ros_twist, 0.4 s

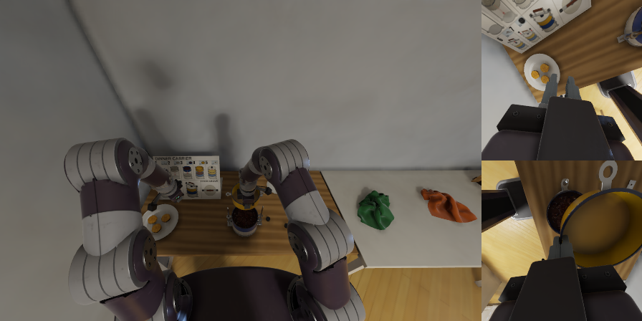R 431 -38 259, -1 0 -100, 100 5 -1, 5. L 449 289 312, 29 7 -95, -60 -76 -24, 20. Base. Camera 25 0 954, 72 -1 -70, -2 -100 0

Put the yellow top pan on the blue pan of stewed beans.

right_twist: {linear: {x: -0.088, y: 0.002, z: -0.053}, angular: {x: -0.01, y: 0.00, z: 0.02}}
right_gripper: {position: 0.000}
left_twist: {linear: {x: 0.000, y: 0.000, z: 0.000}, angular: {x: 0.00, y: 0.00, z: 0.00}}
left_gripper: {position: 0.020}
cmd_vel: {linear: {x: 0.000, y: 0.000}, angular: {z: 0.000}}
